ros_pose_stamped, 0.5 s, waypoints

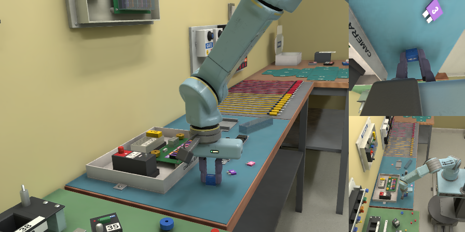R 493 248 13, 0 0 -100, -99 -16 0, 21. Base. Camera 230 855 342, 47 -84 -27, -88 -47 -6
pose: {position: {x: 0.4933, y: 0.2483, z: 0.0134}, orientation: {x: 0.762, y: -0.647, z: -0.002, w: 0.001}}
gripper: {position: 0.0209}
base: {forward: 0.0000, left: 0.0000, turn_left: 0.000}

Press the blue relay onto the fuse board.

pose: {position: {x: 0.5067, y: 0.2416, z: 0.0458}, orientation: {x: 0.814, y: -0.581, z: -0.002, w: 0.000}}
gripper: {position: 0.0000}
